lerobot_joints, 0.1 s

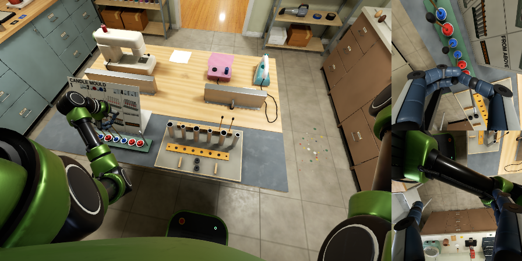R joints 29 79 128 20 115 -14, 234 -342 1587, 0 0 -100, 100 0 0, 126, tips 0 -75 146, 12 74 147, -12 74 147. L joints 44 16 99 36 -97 119, 481 521 1056, -1 4 -100, 89 -46 -3, 0, tips 0 9 129, 12 -1 128, -12 -11 130. Torso joints 779. Base. Head 10 59. Camera 101 13 1769, 51 9 -86, 18 -98 0
{"right_j1.pos": 28.7, "right_j2.pos": 79.5, "right_j3.pos": 127.9, "right_j4.pos": 20.0, "right_j5.pos": 114.8, "right_j6.pos": -14.0, "right_grip.pos": 100, "right_thumb_x.pos": 0.0, "right_thumb_y.pos": -74.8, "right_thumb_z.pos": 145.6, "right_index_x.pos": 11.5, "right_index_y.pos": 73.6, "right_index_z.pos": 146.7, "right_middle_x.pos": -11.5, "right_middle_y.pos": 73.6, "right_middle_z.pos": 146.7, "left_j1.pos": 43.9, "left_j2.pos": 16.4, "left_j3.pos": 98.5, "left_j4.pos": 36.1, "left_j5.pos": -97.5, "left_j6.pos": 118.6, "left_grip.pos": 0, "left_thumb_x.pos": 0.0, "left_thumb_y.pos": 9.0, "left_thumb_z.pos": 129.2, "left_index_x.pos": 11.5, "left_index_y.pos": -1.4, "left_index_z.pos": 127.6, "left_middle_x.pos": -11.5, "left_middle_y.pos": -10.9, "left_middle_z.pos": 129.8, "t1.pos": 778.8, "forward.pos": 0.0, "left.pos": 0.0, "turn_left.pos": 0.0, "pan.pos": 10.4, "tilt.pos": 58.8}

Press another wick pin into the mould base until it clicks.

{"right_j1.pos": 28.7, "right_j2.pos": 79.5, "right_j3.pos": 127.9, "right_j4.pos": 20.0, "right_j5.pos": 114.8, "right_j6.pos": -14.0, "right_grip.pos": 100, "right_thumb_x.pos": 0.0, "right_thumb_y.pos": -74.8, "right_thumb_z.pos": 145.6, "right_index_x.pos": 11.5, "right_index_y.pos": 73.6, "right_index_z.pos": 146.8, "right_middle_x.pos": -11.5, "right_middle_y.pos": 73.6, "right_middle_z.pos": 146.8, "left_j1.pos": 43.8, "left_j2.pos": 16.0, "left_j3.pos": 97.7, "left_j4.pos": 36.1, "left_j5.pos": -96.5, "left_j6.pos": 117.9, "left_grip.pos": 0, "left_thumb_x.pos": 0.0, "left_thumb_y.pos": 2.2, "left_thumb_z.pos": 124.8, "left_index_x.pos": 11.5, "left_index_y.pos": -0.7, "left_index_z.pos": 127.1, "left_middle_x.pos": -11.5, "left_middle_y.pos": -0.8, "left_middle_z.pos": 124.7, "t1.pos": 778.8, "forward.pos": -0.1, "left.pos": 0.0, "turn_left.pos": 0.0, "pan.pos": 10.4, "tilt.pos": 58.8}
